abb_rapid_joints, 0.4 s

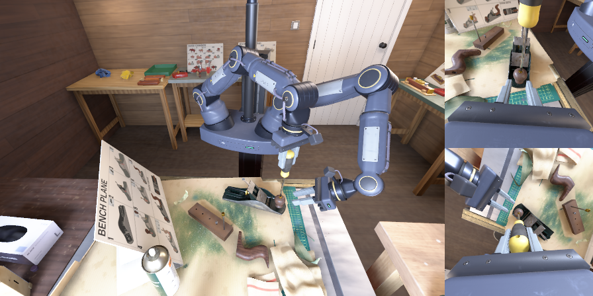R joints -63 71 -34 43 18 86 -3, 434 242 231, 0 -1 -100, 71 -70 0, 32. L joints 50 46 20 87 16 69 48, 438 297 80, 0 -82 -57, -100 0 0, 30. Torso joints 586. Base. Camera 971 238 670, -75 -30 -59, -34 94 -5
T_ROB_R: MoveAbsJ [-63.3,71.2,-33.9,42.7,18.2,86.4,-2.7], vmax, fine, tool0;
T_ROB_R: g_MoveTo 31.9;
T_ROB_L: MoveAbsJ [49.9,46.5,19.6,87.1,15.5,69.2,47.9], vmax, fine, tool0;
T_ROB_L: g_MoveTo 30.4;
Set_torso [586.3];
Set_base [0.0,0.0,0.0];

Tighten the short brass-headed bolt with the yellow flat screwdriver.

T_ROB_R: MoveAbsJ [-60.7,70.2,-25.6,42.2,10.3,85.7,-52.7], vmax, fine, tool0;
T_ROB_R: g_MoveTo 0.5;
T_ROB_L: MoveAbsJ [49.9,46.6,19.6,87.1,15.5,69.2,47.8], vmax, fine, tool0;
Set_torso [587.2];
